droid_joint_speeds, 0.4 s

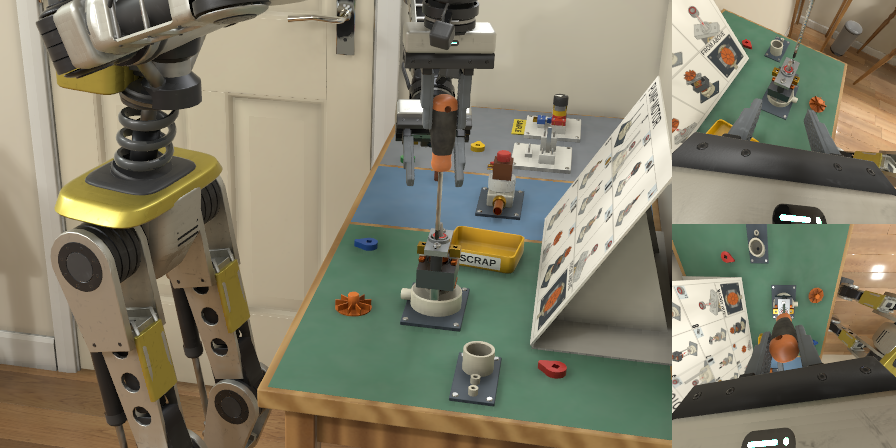R joints 114 17 -104 74 -66 90 117, 499 -66 295, -1 1 -100, -89 -45 0, 32. L joints 91 54 -112 117 -100 19 1, 444 65 155, 34 -71 -61, -90 -43 1, 60. Torso joints 471. Base. Camera 944 -1324 753, -39 82 -42, 90 43 1

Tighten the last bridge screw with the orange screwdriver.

[-0.09, 0.00, 0.19, -0.04, -0.13, 0.13, -1.53, 0.80, 0.00, 0.00, 0.00, 0.00, 0.00, 0.00, 0.00, 0.45, 0.000, 0.000, 0.000, 0.000]
